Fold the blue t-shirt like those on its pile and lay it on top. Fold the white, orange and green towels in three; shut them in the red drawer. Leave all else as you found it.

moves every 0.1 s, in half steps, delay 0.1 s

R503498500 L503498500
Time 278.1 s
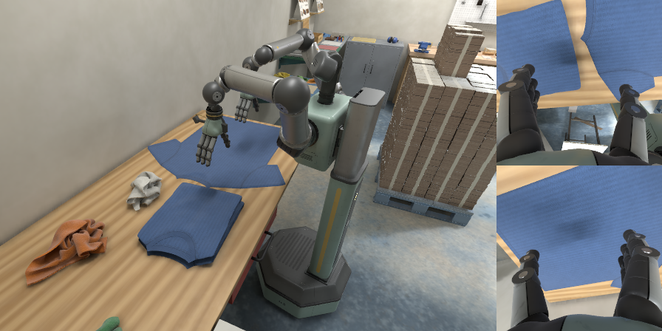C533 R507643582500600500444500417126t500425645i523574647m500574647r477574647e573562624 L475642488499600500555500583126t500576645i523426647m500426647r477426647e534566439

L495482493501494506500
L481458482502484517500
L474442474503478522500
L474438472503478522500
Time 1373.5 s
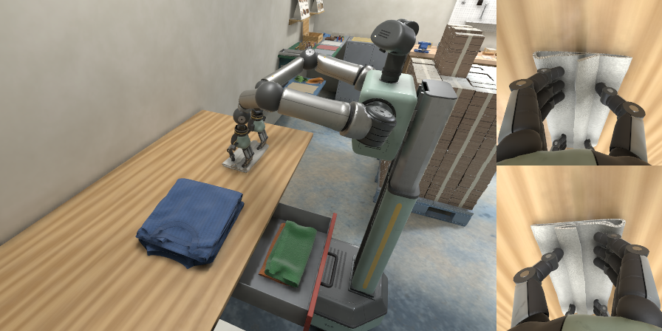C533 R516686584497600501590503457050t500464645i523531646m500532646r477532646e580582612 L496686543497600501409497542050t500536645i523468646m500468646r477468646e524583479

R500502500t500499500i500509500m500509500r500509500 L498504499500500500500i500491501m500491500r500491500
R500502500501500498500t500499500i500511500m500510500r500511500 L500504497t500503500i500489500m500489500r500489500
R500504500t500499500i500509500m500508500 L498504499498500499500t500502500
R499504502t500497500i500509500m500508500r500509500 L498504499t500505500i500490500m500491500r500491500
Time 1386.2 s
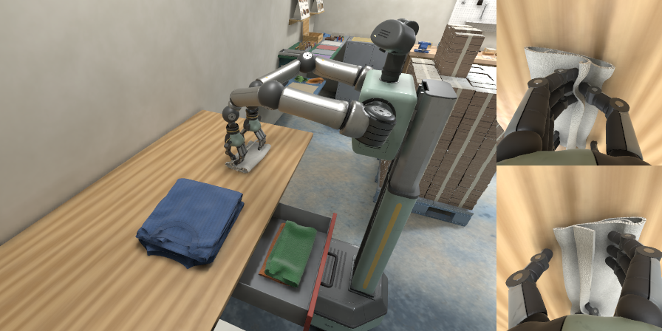C533 R512687585503600499591497458086t500447645i523551646m500551646r477551646e577585607 L493686543512599495410514540003t500508642i523492645m500487646r477494645e526585491

Ri500500501 Lt500494498i500503499r500502500
hold
Lt500493497r500503499
Li500504499m500508497
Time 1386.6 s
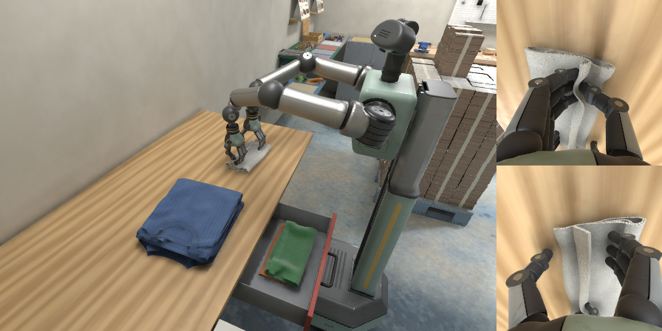C533 R512687585503600499591497458086t500447645i523551647m500551647r477551646e577585607 L493686543512599495409514540003t500508643i523492645m500487647r477494645e526585491

Rr500500501
hold
hold
hold
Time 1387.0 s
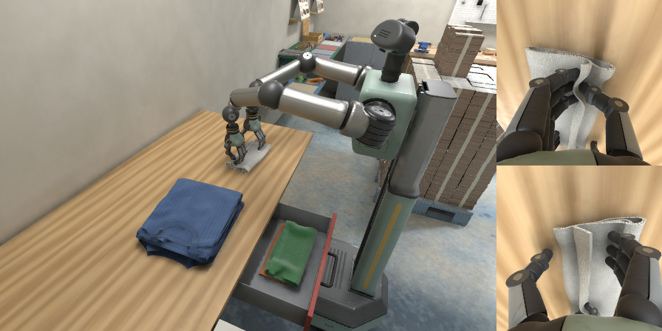C533 R512687585503600499591497458086t500447645i523551647m500551647r477551647e577585607 L493686543512599495409514540003t500508643i523493645m500487647r477495644e526586491

Lt500492497m500509497
Rm500500499
Rm500500499
Rm500500501
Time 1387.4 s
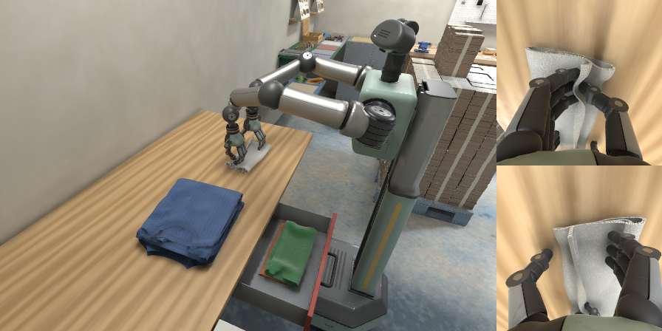C533 R512687585503600499591497458086t500447645i523551647m500551647r477551647e577585607 L493686543512599495409514540003t500508643i523493645m500487647r477495644e526586491

Rm500500501 Lr500502500
Rr500501500
hold
Li500504499r500503499
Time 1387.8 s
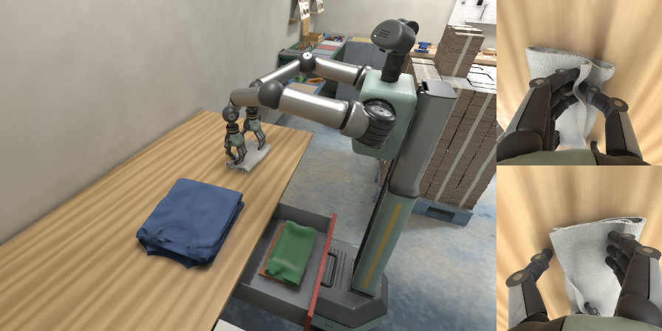C533 R512687585503600499591497458086t500447645i523551647m500551647r477551647e577585607 L493686543512599495409514540003t500508643i523493645m500487647r477495645e526585491

Rr500500499 Lm500510497
hold
Lt500492496i500504498
R503498500t500502500i500498500m500498500r500498500
R507492501502498504500i500499500m500499500 Lt500491496
R509486502504498508500t500500499i500500499m500501500
R509484502504498511500t500503500i500497500m500498500r500496501
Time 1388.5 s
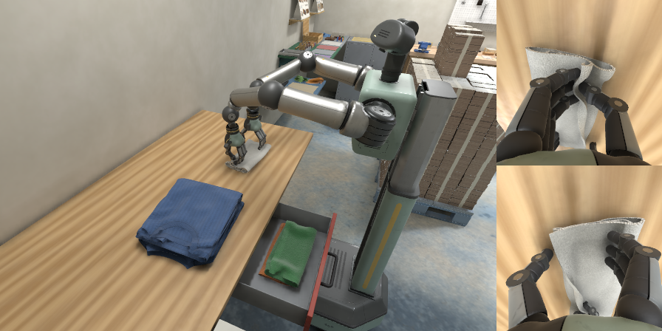C533 R513686586501600500591499458084t500448645i523550647m500550647r477550646e577584608 L493686543512599495410514540003t500508643i523494645m500487647r477496645e526585491

R508486499504498508500t500504500i500495500m500496500r500495500
Ri500494500r500495500
R504496498t500503500i500495500m500496500r500495500
R504498498t500502500i500496500m500496500
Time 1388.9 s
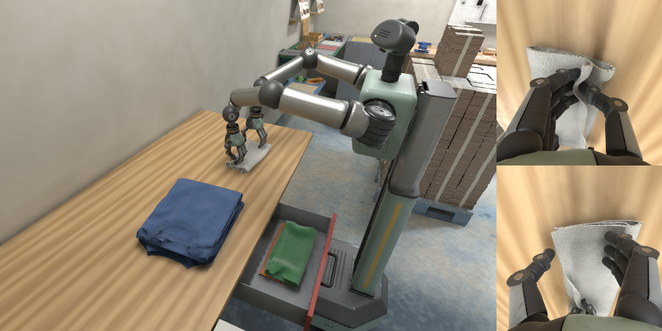C533 R514684586497600502591504459078t500451645i523545646m500547647r477545646e580582611 L493686543512599495409514540003t500508643i523494645m500487647r477496645e526585491

R504498498t500502500i500495500m500496500r500495500
R506498499t500503500m500496500
R506498499498500499500t500505500i500495500m500495500r500495500
R505498497t500504500i500496500m500495500
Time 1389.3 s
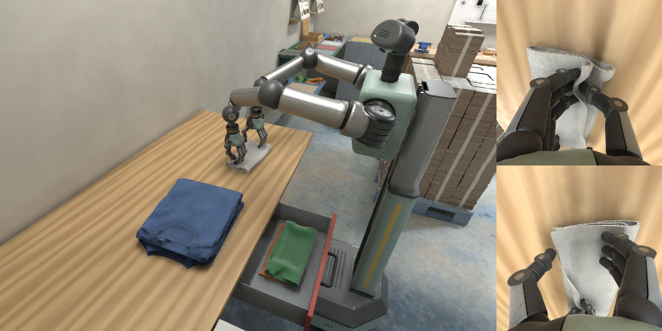C533 R514684586497600502591503459072t500453645i523541646m500543647r477540647e580581612 L493686543512599495410514540003t500508643i523494645m500487647r477496645e526585491

R505500497t500505500i500495500m500495500r500495500
Rt500505500i500496500m500495500
R506500499t500505500i500495500m500495500r500495500
Rt500505500i500496500m500495500
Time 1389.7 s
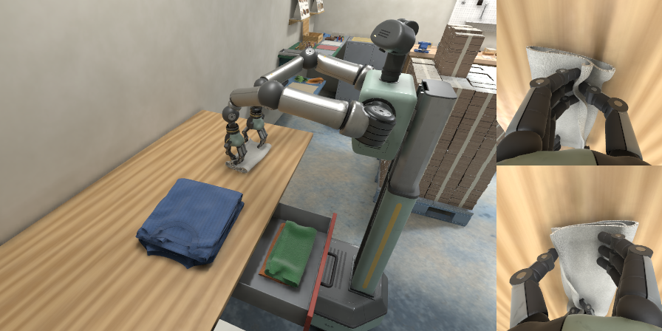C533 R515684585498600501591503459061t500459645i523536647m500537647r477536647e580582612 L493686543512599495410514540003t500508643i523494645m500487647r477496645e526585491

R505498497498500499500t500505500i500495500m500495500r500495500
R505498497t500505500m500495500
Rt500505500i500495500m500494500r500495500
R503500500501500498500t500505500r500496500
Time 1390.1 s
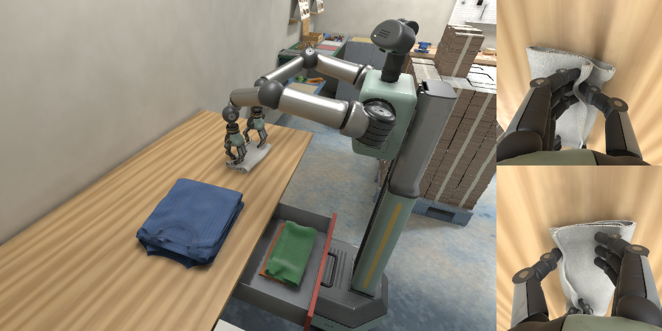C533 R516684585498600500591502459050t500464645i523531647m500532647r477531647e580582612 L493686543512599495410514540003t500508643i523494645m500487647r477496645e526585491

R500500500500500497500t500505500i500495500m500494500r500495500
Rt500505500i500496500r500496500
R499500502498500499500t500505500i500495500m500495500r500495500
R500500503500500497500t500506500i500496500
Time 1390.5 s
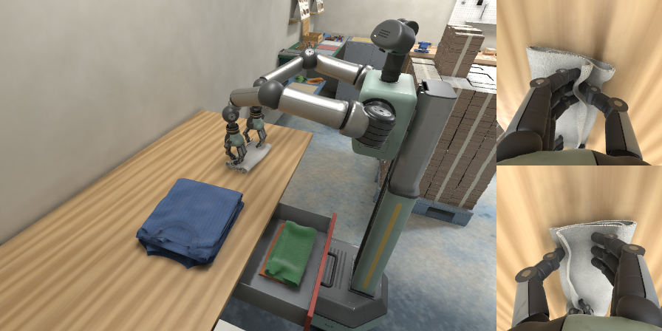C533 R515684585500600500591500459040t500469645i523526647m500526647r477526647e580582611 L493686543512599495410514540003t500508643i523494645m500487647r477496645e526585491

R502500501500500497500t500506500i500495500m500495500r500495500
R500500500t500506500
R500500500498500499500t500506500i500495500m500495500r500495500
R500500500t500506500
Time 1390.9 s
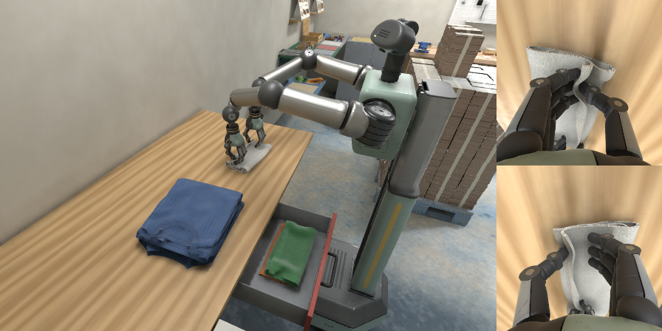C533 R515685586501600499591499459029t500475645i523521647m500521647r477521647e579582610 L493686543512599495410514540003t500508643i523494645m500487647r477496645e526585491

R500500500500500497500t500506500i500495500m500495500r500495500
R499500502t500506500
R497498500t500505498m500497499r500497499
R497498500498500499500t500510496i500495498m500494498r500495498
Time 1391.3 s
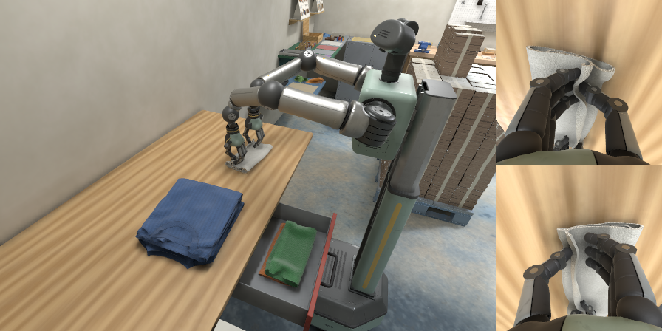C533 R514685586503600499591497459018t500481645i523516647m500516647r477516647e578583609 L493686543512599495410514540003t500508643i523494645m500487647r477496645e526585491

R497500500t500513495i500493498m500492498r500493498
R499500502m500493498
R498498503500500497500t500504499i500497500m500497500r500497500
R496498502t500505498i500497499m500496499r500497499
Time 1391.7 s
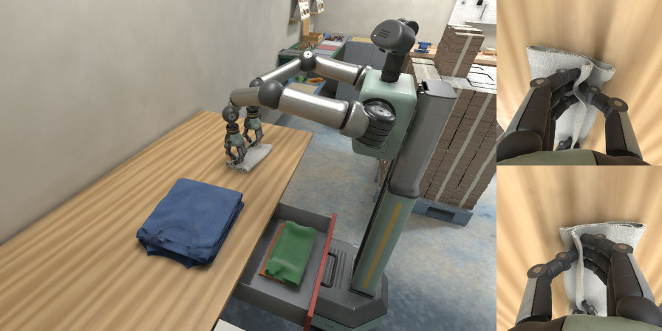C533 R513685586504600498591496459002t500491641i523510645m500510645r477510645e577584608 L493686543512599495410514540003t500508643i523494645m500487647r477496645e526585491

R497500500r500497500
Ri500497499
Rm500495499r500498500
Rt500506498
Rr500498499
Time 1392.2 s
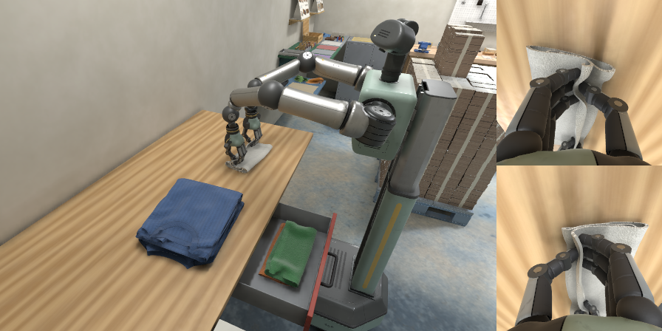C533 R512685587505600498591495459002t500491642i523507644m500510646r477508645e576584606 L493686543512599495410514540003t500508643i523494645m500487647r477496645e526585491

Ri500499500
Rm500494498
Rt500506498
Ri500499500r500498500
hold
Ri500499500m500493498
Rt500507497i500498500r500498499
hold
Rm500492497r500497499
hold
L504498498500500503500t500494497i500502499m500509497r500501500
L507498498502500504500t500499500i500499500m500505498r500497501
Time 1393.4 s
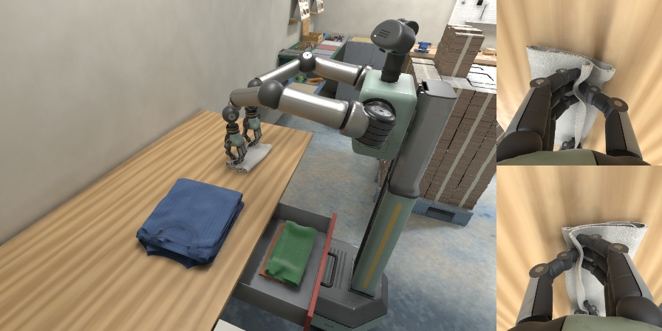C533 R512685587505600498591495459001t500492642i523505644m500511646r477506645e576584606 L493686543512599495410514540003t500508643i523494645m500487647r477496645e526585491

L508496496503500505500t500506501i500494501m500500499r500491501
L509494495502500507500t500504502i500496502m500502500r500493502
L508494496502500507500t500508502i500493501m500499499r500492501
L508496496503500505500i500497501m500500499r500497501
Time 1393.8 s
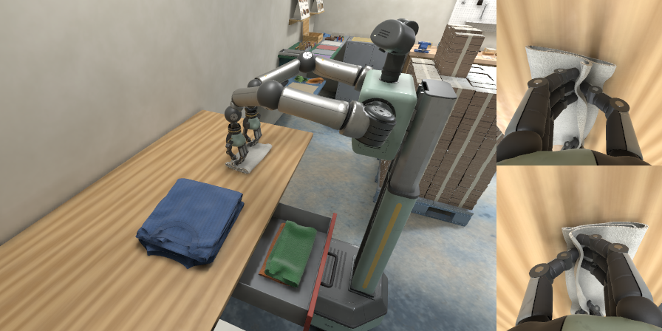C533 R512685587505600498591495459001t500492642i523505644m500511646r477505645e576584606 L494685543508600496409509541006t500511644i523490646m500487647r477491646e525584487

L508496496t500508500i500495500m500496499r500495500
L507496498t500501500i500499500m500499500r500499500
L506498499t500502500i500496500m500496501r500496500
L507498498i500498500m500498500r500498500
